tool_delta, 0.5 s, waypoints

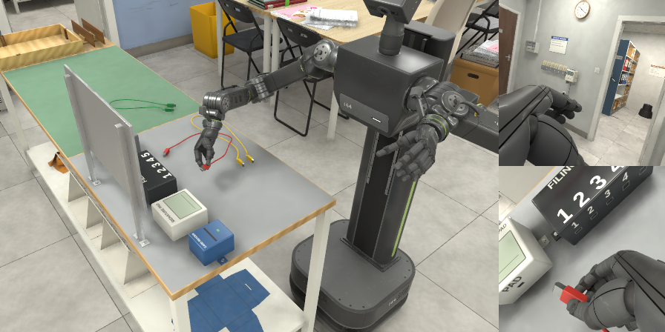R -124 821 1119, 32 46 -83, -73 68 10, 7, tips 17 39 102, 17 60 106, 3 57 104, -8 32 49, -18 31 46. L 287 514 715, -86 46 -23, -8 32 95, 81, tips 13 10 103, 18 -89 104, 3 -89 105, -11 -90 102, -24 -88 86. Base. Camera 912, 0 60 80, 100 -1 0

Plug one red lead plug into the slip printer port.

R500500500500500500493t499511495i501491498m500494498r500500500l500500500 L500500500 B500433500
